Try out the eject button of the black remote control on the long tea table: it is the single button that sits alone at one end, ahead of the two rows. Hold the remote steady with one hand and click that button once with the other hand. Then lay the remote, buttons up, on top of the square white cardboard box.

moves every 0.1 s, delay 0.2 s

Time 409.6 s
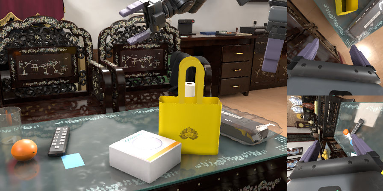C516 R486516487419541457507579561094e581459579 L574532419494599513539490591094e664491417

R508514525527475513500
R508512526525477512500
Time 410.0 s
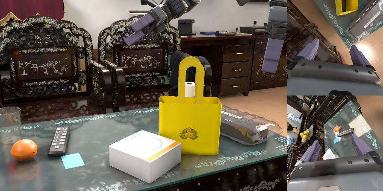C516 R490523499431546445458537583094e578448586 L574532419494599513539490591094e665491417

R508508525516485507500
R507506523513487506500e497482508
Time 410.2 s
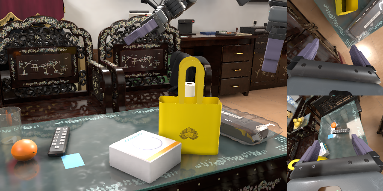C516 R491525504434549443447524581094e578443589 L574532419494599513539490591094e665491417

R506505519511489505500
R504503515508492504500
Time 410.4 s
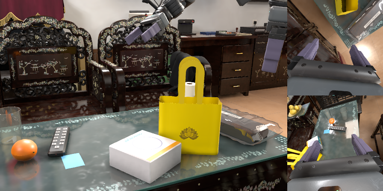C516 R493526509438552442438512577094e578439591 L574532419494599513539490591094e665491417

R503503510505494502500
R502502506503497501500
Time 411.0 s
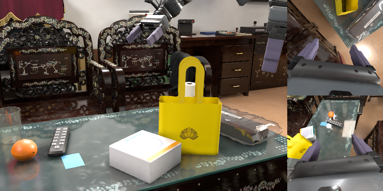C516 R495528516442556441429500570094e578436592 L574532419494599513539490591094e665491417

B503491515
R499499500 B506483529
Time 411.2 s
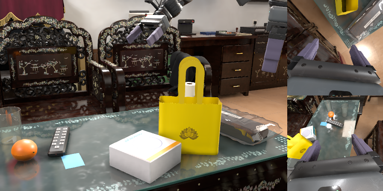C516 R495528515442556441428500570094e577436592 L574532419494599513539490592094e664491417

B509475543
B511469555
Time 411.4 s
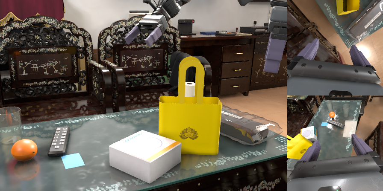C516 R491528511445556438426500567094e570436591 L574532418494599513535490593094e664491420

B513464564
B515461569
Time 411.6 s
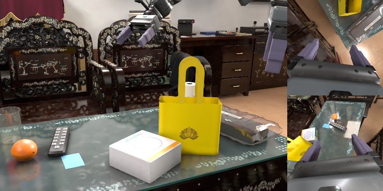C516 R481528500451556433419500558094e555436589 L574532416492599512525490596094e664491427

B516459571
B516459570
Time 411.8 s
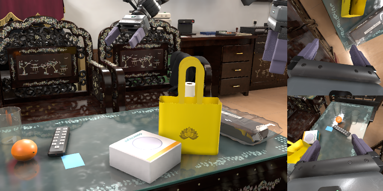C516 R475528491457556429414500552094e537436584 L574532415491599512517490598094e663491434

B515462566
B513467559
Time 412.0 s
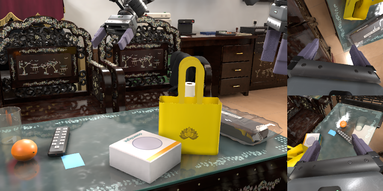C516 R465528475467556424408500540094e519436578 L574532413490599511504490599094e660491442

B510472550
B507479538
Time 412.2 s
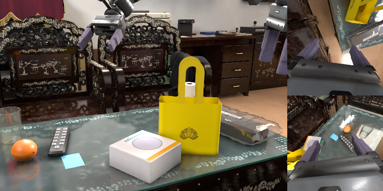C516 R461527466472556422406500533094e504436570 L574532412489599510497490599094e657491449

B504487524
B502495509
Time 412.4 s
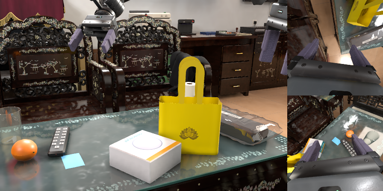C516 R458527456478556420403500526094e495436565 L574532411488599509490490599094e655491453

hold
hold
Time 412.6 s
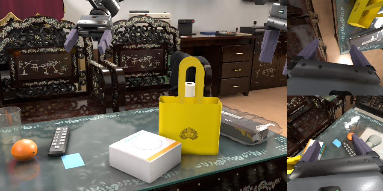C516 R458527455479556420403500525094e492436563 L574532410488599509489490599094e654491454

hold
hold
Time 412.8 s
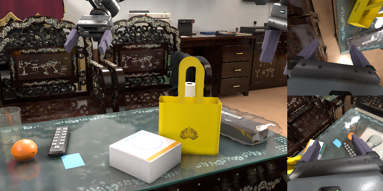C516 R458528455479556420403500526094e492436563 L575532410489599509489490599094e654491454

hold
hold
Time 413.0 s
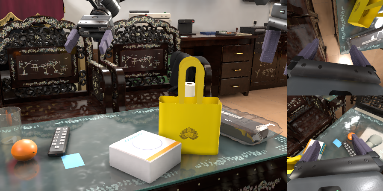C516 R458528455479556420403500526094e492436563 L575532410489599509489490599094e654491454

R498500500500499500500 L495498494497500502500
R496499501500498500500 L489496488493501504500
R494498501500497500500 L484494483490502505500
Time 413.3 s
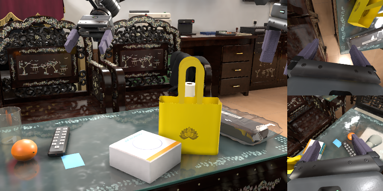C516 R458528456479556420403500525094e492436563 L574531409487599507489491599094e654491454

R493498501500496500500 L482493483490502506500
R495499501 L488496489493501504500
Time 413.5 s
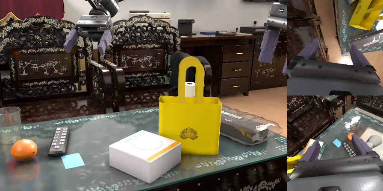C516 R457527456481556419403500523094e492436563 L571530406484599500491498600094e654491452

L496499497e501500503
Le501500507
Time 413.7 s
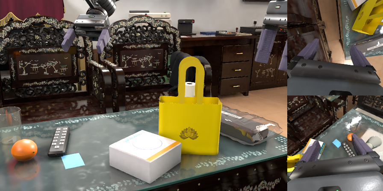C516 R455527456483556419402500521094e492436563 L568529403481598495492503600094e654490450

hold
R497500500500498500500 L494497496498500502460
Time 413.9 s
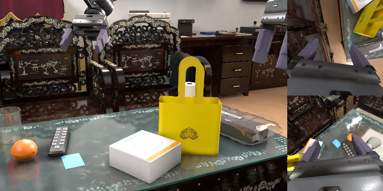C516 R455527456483556419402500521094e492436563 L568529403481598494492504600094e654490452

R492499501500496500500 L483492488493501506460
R488497502500494500500 L474486483489503510460
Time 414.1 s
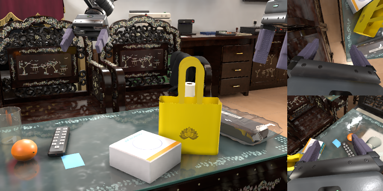C516 R455527456483556419402500520094e492436562 L567529403480598494492504600094e654490452

R485497503500492500500 L469483484488504512500
R484498504500491500500 L466481487488504514460e497500497
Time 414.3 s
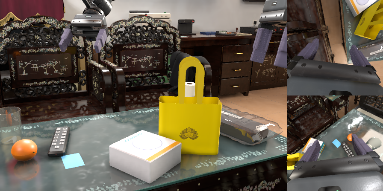C516 R453527456486556418401500517094e491436561 L563527400475596488492511599086e653490450

R483497503500490500500 L465479491490505515460e496500501
R483497503500490500500 L466477495491506515460e492499509
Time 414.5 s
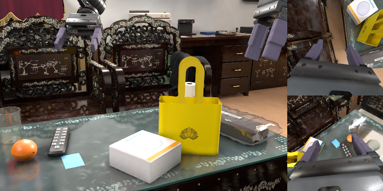C516 R449526457493556417400500508094e491436560 L553522396463590478494521598050e652490449

R483497503500491500500 L467476500493507516465e489499517
R484497504501492500500 L468476505495507516500e487498521
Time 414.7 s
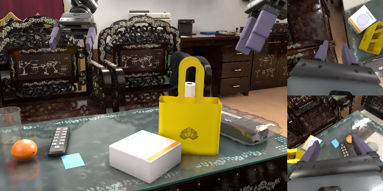C516 R446525458498556417400500502094e490436557 L548518394455585475496526596028e650490450

R486497503501493500500 L471477508496507515500e487498522
R488498502500493500500 L474478510497507514500e490498516
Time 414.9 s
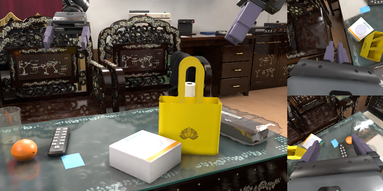C516 R442525458504556417400500496094e489437554 L540513395443578474498530595000e647490455

R490499502500494500500 L479480512498508512500e494498508
R493499501500496500500 L483482513499507510500e496499503
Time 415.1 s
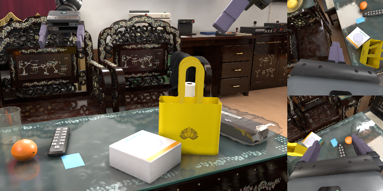C516 R439524459508556418400500490094e488437550 L534508397434571475499533594000e645489458

R495499501500497500500 L486486512500506509500e499500498
R496499502 L490490509500505506500e500500496
